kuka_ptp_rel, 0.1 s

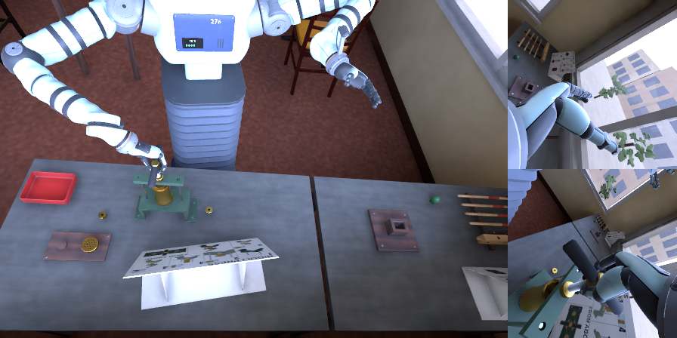R joints 50 71 -60 112 110 -47 -31, 431 -182 300, 19 7 -98, 16 98 10, 7, tips 13 28 104, 21 48 106, 5 47 105. L joints -12 117 16 138 37 -78 -117, 457 361 617, 94 -28 17, -33 -88 35, 81, tips 13 10 103, 18 -89 104, 3 -89 105. Torso joints 376. Base. Camera 954 -74 1094, -52 21 -83, 18 98 13

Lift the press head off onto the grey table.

R: PTP_REL {A1 0.59, A2 0.40, A3 0.30, A4 0.27, A5 0.75, A6 -0.61, A7 0.44}
R: GRIP(0.0)
R: SET_index({index_x -1.0, index_y -1.2, index_z -1.1})
L: PTP_REL {A1 -0.08, A2 0.13, A3 0.02, A4 -0.04, A5 -0.02, A6 0.04, A7 0.11}
